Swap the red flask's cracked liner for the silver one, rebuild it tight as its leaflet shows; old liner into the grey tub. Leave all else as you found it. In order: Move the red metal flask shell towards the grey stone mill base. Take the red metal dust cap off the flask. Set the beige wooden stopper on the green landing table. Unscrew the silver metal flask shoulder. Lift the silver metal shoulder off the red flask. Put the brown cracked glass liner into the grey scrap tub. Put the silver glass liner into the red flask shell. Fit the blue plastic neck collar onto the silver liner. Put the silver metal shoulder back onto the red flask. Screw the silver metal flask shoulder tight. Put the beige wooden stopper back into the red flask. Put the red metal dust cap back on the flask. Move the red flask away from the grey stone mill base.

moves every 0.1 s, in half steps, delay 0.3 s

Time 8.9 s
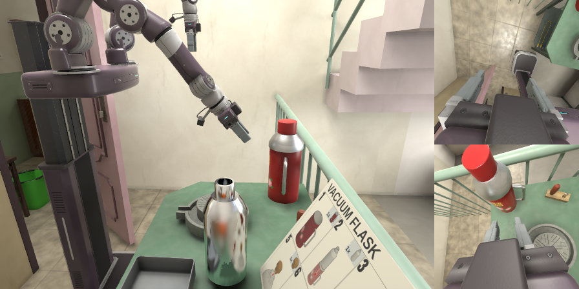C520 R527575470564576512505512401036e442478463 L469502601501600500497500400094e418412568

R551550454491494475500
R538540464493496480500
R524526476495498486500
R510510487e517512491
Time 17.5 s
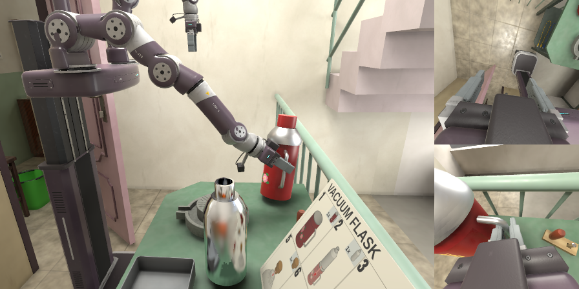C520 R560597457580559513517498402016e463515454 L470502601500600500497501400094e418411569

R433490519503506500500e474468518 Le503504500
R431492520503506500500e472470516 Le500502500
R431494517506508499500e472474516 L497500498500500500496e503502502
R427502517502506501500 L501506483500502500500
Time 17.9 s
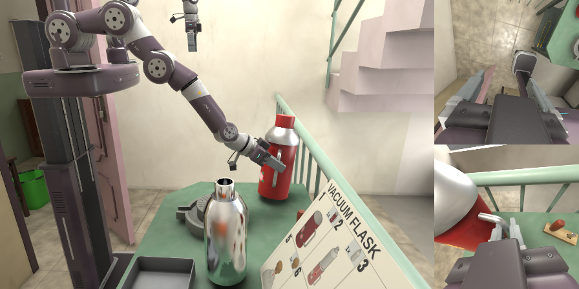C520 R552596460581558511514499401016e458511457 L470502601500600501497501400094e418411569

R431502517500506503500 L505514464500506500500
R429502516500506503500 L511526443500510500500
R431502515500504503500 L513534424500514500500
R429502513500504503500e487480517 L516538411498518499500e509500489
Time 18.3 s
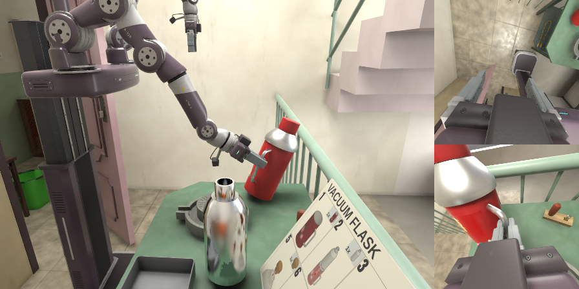C520 R538595464582557507508500400012e451504460 L470503599500600500496500400090e418411568

R429502513500506503500e497478520 L518542405500520497500e523506477
R427502512500506503500e504478521 L517544402498520499500e531508476
R429502511500506503500e507480523 L517544402498520499500e520502487
R430502509500506503500e507486523 L519546403498520499500e540514471
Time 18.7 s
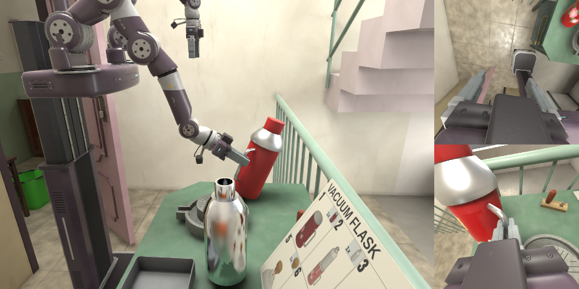C520 R523594468582557503504501400012e446499464 L473510584500600501486501401090e421411564

R430502509501504506500e500490526 L519546403498520499500
R430504509501504506500e499492527 L519544403498520499500e528506484
R431504507500504503500e495500529 L516544404498518499500e541530456
R445510506500504503500e496510522 L518544405497516500500e545534451
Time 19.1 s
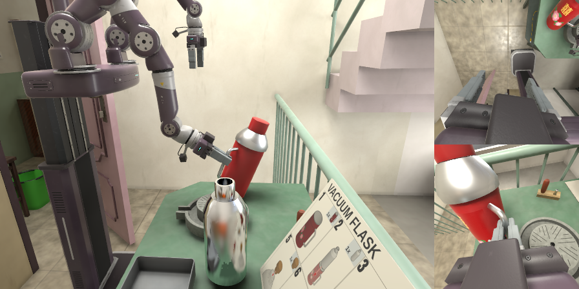C520 R508594470583556499498501400012e447494469 L477521563500600501471501404090e429414558

R465518503e501516516 L520544402497516500500e548534451
R476526499e505522509 L520546402497516498500e542536446
R484530495 L520546402497514498500e540540442
R489530494 L523546402498510499500
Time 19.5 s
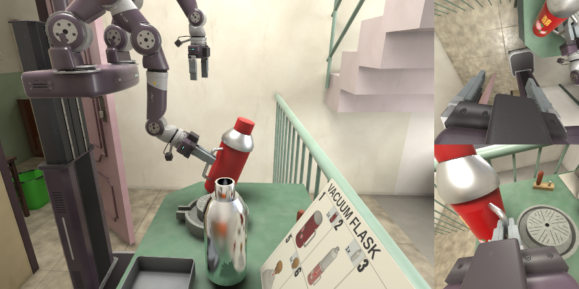C520 R496595472583556496495502400012e446493474 L481531542500600501459501409090e439420549

R486528492 L525546403497510500500
R482526491 L523546404497508500500
R482524491 L521546407498506499500
R482522491 L519540416497504498500
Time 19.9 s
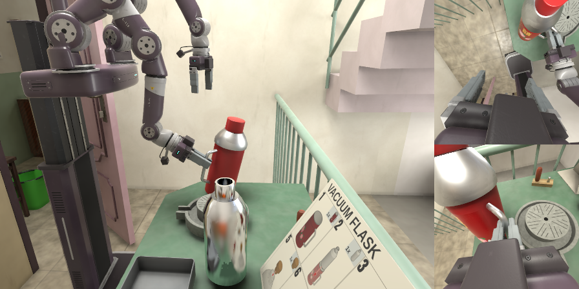C520 R492598471583555496494502400012e446498474 L485541521500600501450501414090e447429535

R482522491 L515532428497504498500
R486516495 L511522450
L505514471
L503506487
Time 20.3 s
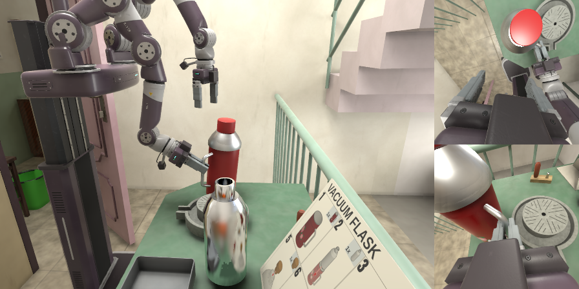C520 R489602469583555497494503400012e445502473 L490551501499600501446501416090e453440523

hold
hold
hold
hold
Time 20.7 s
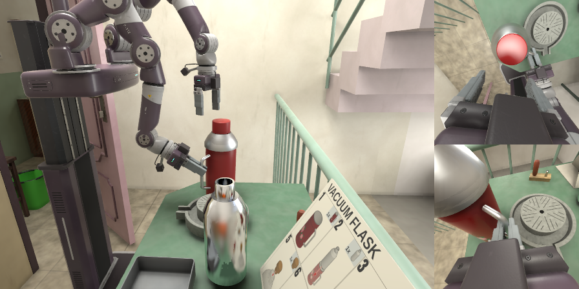C520 R488604468583556496494502400012e445503472 L492555493500600500445500417090e454445518

hold
R496504502 L498498503
hold
L498498503
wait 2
L515504491
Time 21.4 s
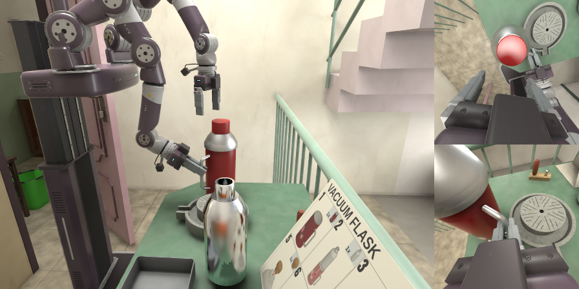C520 R488604468582557496494502400012e445503472 L492554493500600500445500417090e454445518

L533508477
L544512469
L547516468500502500500
L534528476
L517540488498500499500
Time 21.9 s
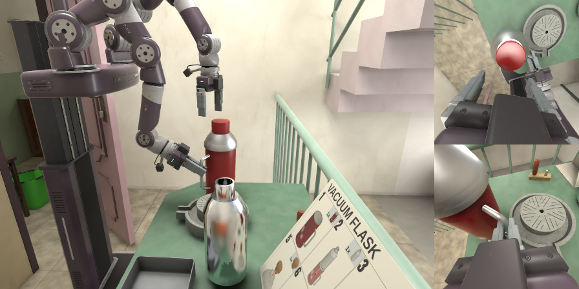C520 R488604469582557496494501400012e445503472 L495556491500600500445500417090e455448517

L505542496
L502538501
L499522502
hold
